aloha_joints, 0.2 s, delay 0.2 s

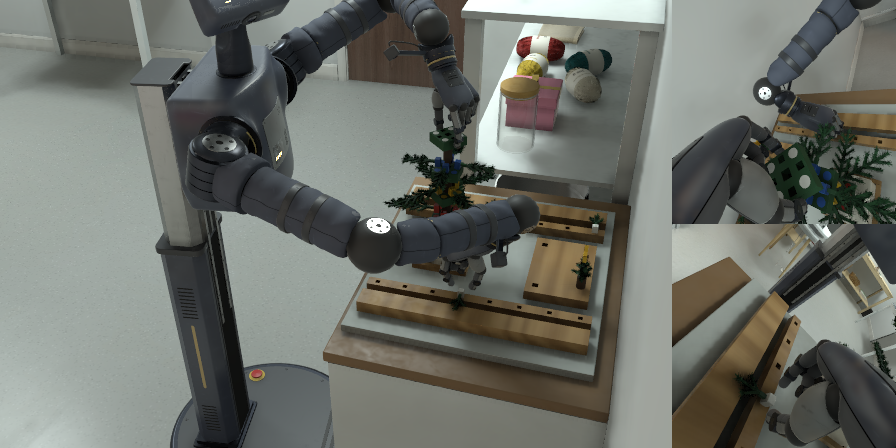R joints 76 23 -87 64 113 -101 -131, 516 -116 78, 2 14 -99, -99 15 0, 16, tips 15 25 124, 15 69 125, 6 43 74, -10 40 66, -21 39 59. L joints 115 42 -96 113 100 -57 20, 472 49 326, 0 0 -100, -58 81 0, 35, tips 15 -12 125, 15 -78 125, 6 -45 62, -10 -42 56, -22 -42 51. Torso joints 728. Base. Camera 559 -1404 1100, -19 81 -56, 98 19 -5
[2.014, 0.729, -1.671, 1.977, 1.746, -1.002, 0.345, 0.36, 0.015, -0.012, 0.125, 0.015, -0.078, 0.125, 0.006, -0.045, 0.062, -0.010, -0.042, 0.056, -0.022, -0.042, 0.051, 1.335, 0.395, -1.514, 1.111, 1.970, -1.766, -2.293, 0.16, 0.015, 0.025, 0.124, 0.015, 0.069, 0.125, 0.006, 0.043, 0.074, -0.010, 0.040, 0.066, -0.021, 0.039, 0.059, 0.728, 0.000, 0.000, 0.000]

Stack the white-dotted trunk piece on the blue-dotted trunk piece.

[2.007, 0.714, -1.672, 1.954, 1.759, -1.015, 0.333, 0.20, 0.015, -0.025, 0.123, 0.016, -0.065, 0.124, 0.006, -0.045, 0.062, -0.010, -0.043, 0.056, -0.021, -0.041, 0.051, 1.334, 0.394, -1.515, 1.109, 1.970, -1.766, -2.293, 0.16, 0.015, 0.025, 0.124, 0.015, 0.069, 0.125, 0.006, 0.043, 0.074, -0.010, 0.041, 0.065, -0.021, 0.039, 0.059, 0.728, 0.000, 0.000, 0.000]
